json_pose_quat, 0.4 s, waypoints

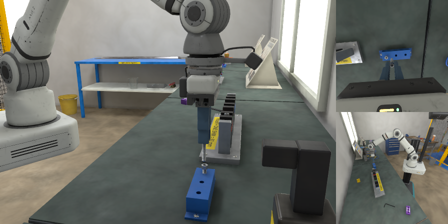R 206 -595 126, 0 -1 -100, -82 -57 1, 12. Base. Camera -192 -951 323, 63 73 -27, 75 -66 -2
{"arm": {"position": [0.206, -0.595, 0.126], "rotation": [0.005, 0.885, -0.465, 0.000], "gripper": 0.012}, "base": [0.000, 0.000, 0.000]}

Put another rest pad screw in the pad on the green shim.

{"arm": {"position": [0.346, -0.514, 0.161], "rotation": [0.000, 0.884, -0.467, 0.000], "gripper": 0.000}}
